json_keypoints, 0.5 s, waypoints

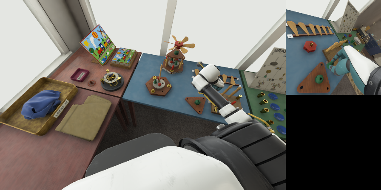R 328 -589 139, -4 -4 -100, -4 -100 4, 2, tips 15 35 124, 16 59 125, 6 45 63, -10 43 56, -22 42 51. Base. Camera 57 -29 732, 52 -18 -83, -32 -95 0
{"arm": {"points": [333.2, -584.8, 258.5, 328.8, -577.9, 138.2, 327.9, -600.4, 139.1], "thumb": [15.3, 34.6, 123.9], "index": [15.7, 59.3, 125.2], "middle": [6.4, 44.8, 63.2], "ring": [-9.9, 43.0, 55.9], "little": [-21.9, 41.8, 50.6]}, "base": [0.0, 0.0, 0.000]}

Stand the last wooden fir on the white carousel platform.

{"arm": {"points": [426.7, -498.5, 248.3, 427.6, -481.1, 129.1, 438.5, -498.0, 128.4], "thumb": [16.1, 45.0, 120.9], "index": [17.1, 49.2, 122.0], "middle": [6.3, 44.8, 63.1], "ring": [-10.0, 43.2, 55.8], "little": [-21.3, 41.4, 51.0]}, "base": [-0.1, -0.1, 0.000]}
